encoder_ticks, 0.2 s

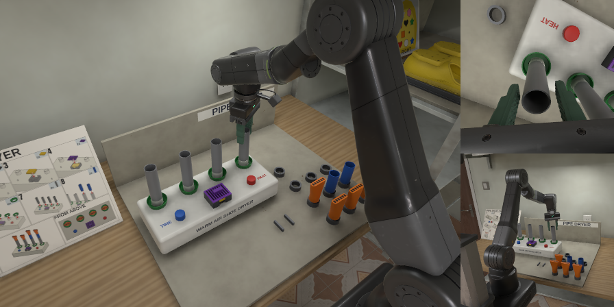R joints -2 44 69 0 67 -28, 641 -41 199, 0 0 -100, -50 87 0, 45. Torso joints 506. Base. Camera 44 415 743, 64 -43 -63, -56 -83 0
2022,2551,2828,2051,2811,1731,45,506,0,0,2048

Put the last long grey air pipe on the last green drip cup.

2022,2551,2828,2051,2812,1731,45,506,0,0,2048
